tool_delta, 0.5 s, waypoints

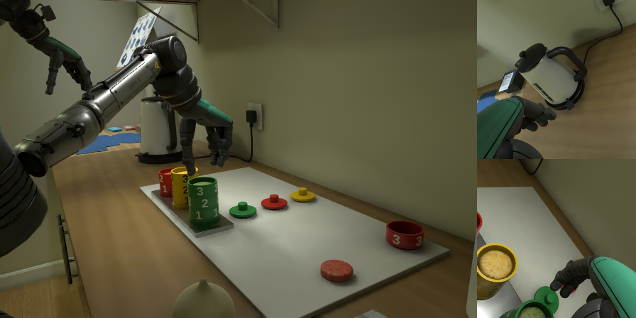R -71 173 669, 0 100 -1, 58 1 81, 59, tips 15 9 124, 24 84 125, 6 84 125, -10 40 66, -21 39 59. L -445 33 965, 0 100 0, -51 0 -86, 96, tips 15 12 123, 21 -106 124, 4 -106 125, -13 -107 122, -28 -104 102. Base. Camera 305, -1 24 97, 100 4 0

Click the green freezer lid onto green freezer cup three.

R493514495500500500486t500509500i500491500m500491500r500500500l500500500 L500500500 B500500500
